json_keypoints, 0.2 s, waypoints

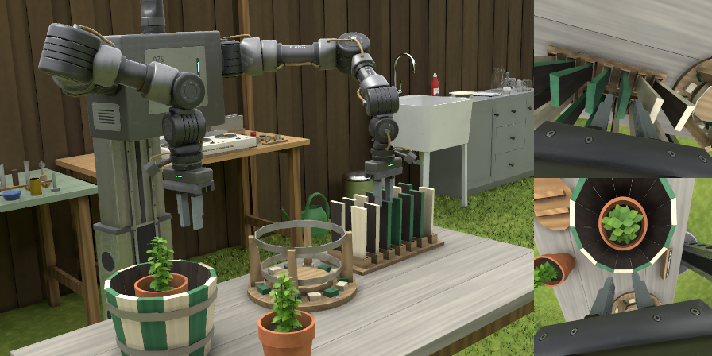R 461 -281 277, 1 1 -100, -100 0 -1, 30. L 531 397 182, -1 0 -100, -17 -99 0, 33. Base. Camera 1523 -1237 684, -64 73 -22, 76 65 -4
{"right": {"points": [459.6, -281.5, 396.6, 485.4, -281.0, 276.8, 435.7, -280.8, 276.4]}, "left": {"points": [531.8, 396.6, 302.4, 526.5, 370.8, 182.3, 535.5, 422.7, 182.4]}, "base": [0.0, 0.0, 0.000]}

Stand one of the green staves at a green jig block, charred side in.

{"right": {"points": [459.1, -281.5, 396.5, 484.9, -281.0, 276.7, 435.3, -280.7, 276.3]}, "left": {"points": [530.6, 396.3, 291.9, 526.0, 370.7, 171.9, 534.9, 422.6, 172.0]}, "base": [0.1, 0.0, 0.000]}
